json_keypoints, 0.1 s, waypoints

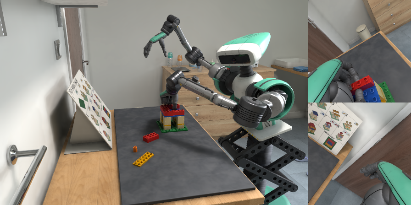R 539 -277 312, 0 -1 -100, 100 0 0, 96, tips 15 -12 123, 21 106 124, 4 106 125, -13 107 122, -28 104 102. L 515 48 86, -9 -7 -99, -10 99 -6, 3, tips 17 -35 103, 19 -60 106, 7 -45 63, -10 -43 56, -22 -41 51. Base. Camera 805 1152 513, -16 -93 -32, -98 18 -1
{"right": {"points": [538.1, -276.5, 431.9, 480.5, -277.5, 311.7, 596.5, -277.0, 312.0], "thumb": [15.0, -12.0, 123.1], "index": [21.1, 105.6, 124.2], "middle": [4.0, 106.3, 125.3], "ring": [-12.5, 106.7, 121.6], "little": [-28.1, 104.4, 102.2]}, "left": {"points": [526.2, 55.8, 205.5, 514.0, 59.1, 85.6, 516.3, 36.3, 87.0], "thumb": [16.6, -34.6, 103.5], "index": [19.4, -60.1, 106.2], "middle": [6.6, -45.2, 62.9], "ring": [-10.1, -42.7, 55.7], "little": [-21.7, -41.3, 51.2]}, "base": [0.0, 0.0, 0.000]}

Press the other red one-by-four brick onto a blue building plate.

{"right": {"points": [541.6, -277.5, 430.2, 483.4, -277.5, 310.2, 599.4, -277.5, 310.1], "thumb": [14.9, -12.0, 123.1]}, "left": {"points": [527.5, 53.5, 195.5, 513.8, 57.0, 75.9, 515.8, 36.8, 76.8], "thumb": [19.5, -50.7, 97.4], "index": [21.4, -42.2, 98.1], "middle": [6.7, -44.3, 62.8], "ring": [-10.4, -42.1, 55.8], "little": [-21.0, -40.4, 52.1]}, "base": [-0.1, -0.1, 0.000]}
